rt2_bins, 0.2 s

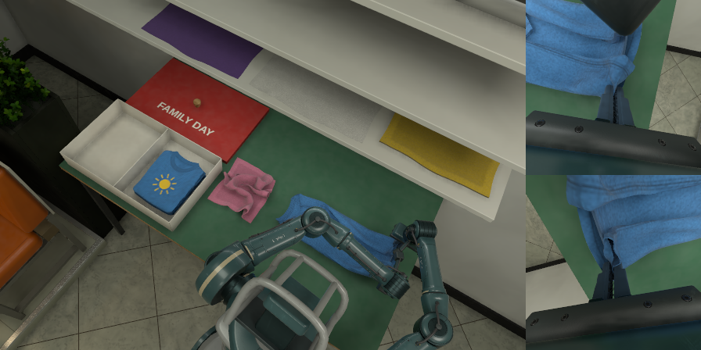R 611 -82 87, 9 12 -99, -24 97 9, 4. L 476 -117 86, 39 17 -90, 24 -97 -8, 4. Base. Camera -128 -40 1420, 37 32 -87, 72 -69 5

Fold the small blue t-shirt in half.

0 125 139 145 128 128 128 245 125 139 145 128 128 128 249 128 128 128
